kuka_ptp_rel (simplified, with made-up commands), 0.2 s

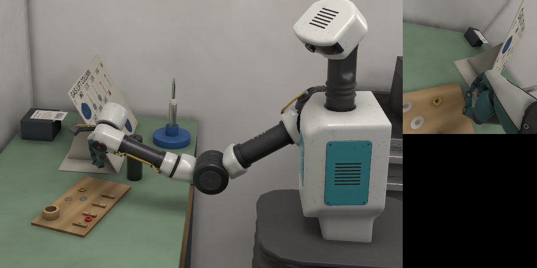R joints 52 3 65 -30 -89 53, 644 -350 869, 1 -3 -100, 49 -87 3, 8, tips 18 31 106, 18 62 107, 6 45 62, -10 42 57, -22 42 51. Torso joints 271. Base. Camera 282 1217 1692, 3 -91 -41, -100 -6 5

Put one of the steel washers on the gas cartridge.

PTP_REL {A1 -0.92, A2 3.26, A3 8.50, A4 2.86, A5 -5.45, A6 -5.70}
GRIP(0.0)
